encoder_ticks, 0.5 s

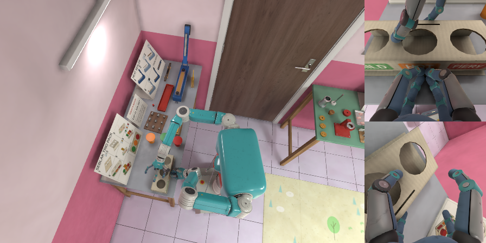R joints 82 36 -72 88 76 -45 77, 566 20 79, 35 58 -73, 93 -20 30, 110, tips 0 -61 123, 62 0 123, 0 63 123, -65 0 123. L joints 112 18 -117 118 -147 71 91, 447 2 17, 75 -19 -63, 26 -79 55, 6, tips 0 9 123, 10 0 123, 0 -11 124, -11 0 124. Torso joints 350. Base. Camera 398 407 1625, -2 -46 -89, -100 3 1
2978,2458,1227,3049,2914,1535,2923,110,0,-61,123,62,0,123,0,63,123,-65,0,123,3319,2254,713,3394,371,2854,3085,6,0,9,123,10,0,123,0,-11,124,-11,0,124,350,0,0,2048

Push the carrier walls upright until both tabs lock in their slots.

2975,2431,1254,2966,3049,1487,2847,115,0,-66,122,63,0,123,0,63,123,-61,0,123,3262,2165,642,3387,203,3070,3202,26,0,17,126,11,0,123,0,-23,128,-24,0,128,349,0,0,2048
